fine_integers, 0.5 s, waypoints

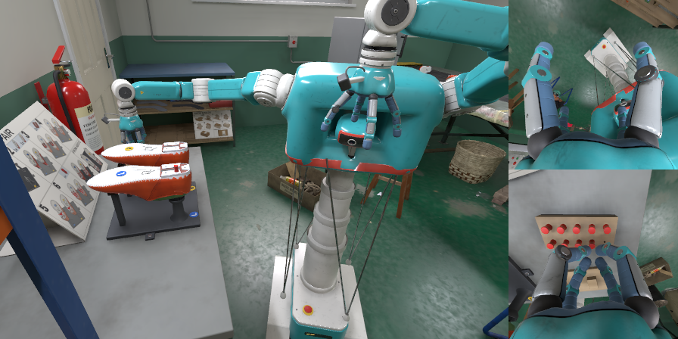R 39 -789 71, -1 0 -100, -86 51 1, 13, tips 0 -13 123, 14 0 123, 0 13 123, -13 0 123. L 350 -56 326, 0 0 -100, 0 -100 0, 126, tips 0 73 123, 73 0 123, 0 -73 123, -73 0 123. Base. Camera 911 -198 535, -85 -12 -51, -16 99 2
3919,-78883,7149,15449,-27281,-128,1323,0,-1340,12266,1367,0,12308,0,1323,12291,-1337,0,12281,35031,-5572,32631,31414,-1,-18,12610,0,7273,12312,7278,0,12309,0,-7278,12309,-7280,0,12308,0,0,0

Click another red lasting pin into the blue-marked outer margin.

4205,-78829,4100,15455,-27295,59,1284,0,-1290,12270,1332,0,12310,0,1335,12289,-1297,0,12281,35024,-5567,32633,31414,-1,-11,12610,0,7273,12311,7278,0,12309,0,-7278,12309,-7280,0,12308,5,0,0
